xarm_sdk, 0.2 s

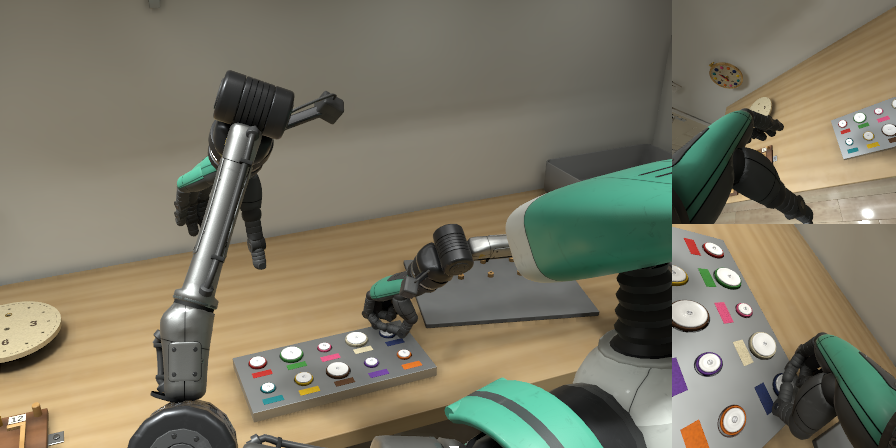R 572 -35 854, 2 2 -100, 94 34 2, 0, tips 17 38 100, 20 51 101, 7 44 68, -10 41 60, -22 40 54. L 464 284 1186, 0 0 -100, -100 0 0, 96, tips 15 12 123, 21 -106 124, 4 -106 125, -13 -107 122, -28 -104 102. Base. Camera -242 613 1578, 75 -50 -44, -57 -82 -3
right.set_servo_cartesian([572.4, -35.1, 854.3, 178.7, -0.8, 109.7])
right.set_gripper_position(0)
right.move_thumb(17.4, 37.8, 100.2)
right.move_index(20.2, 50.8, 100.8)
right.move_middle(6.7, 43.8, 67.6)
right.move_ring(-10.1, 40.5, 60.1)
right.move_little(-21.6, 40.3, 54.4)
left.set_servo_cartesian([463.9, 284.4, 1185.8, -179.8, 0.0, -90.0])
left.set_gripper_position(850)
left.move_thumb(15.0, 12.0, 123.1)
left.move_index(21.1, -105.7, 124.2)
left.move_middle(4.0, -106.2, 125.3)
left.move_ring(-12.5, -106.9, 121.5)
left.move_little(-28.1, -104.4, 102.2)
base.move(0.0, 0.0, 0.0)

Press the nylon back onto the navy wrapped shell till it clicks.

right.set_servo_cartesian([571.7, -37.2, 834.0, 180.0, -0.5, 109.6])
right.move_thumb(17.4, 35.8, 105.3)
right.move_index(18.2, 54.8, 106.8)
right.move_middle(6.6, 43.8, 69.8)
right.move_ring(-10.5, 40.9, 61.9)
right.move_little(-20.7, 39.8, 56.2)
left.set_servo_cartesian([467.3, 284.5, 1185.1, -179.9, 0.0, -90.0])
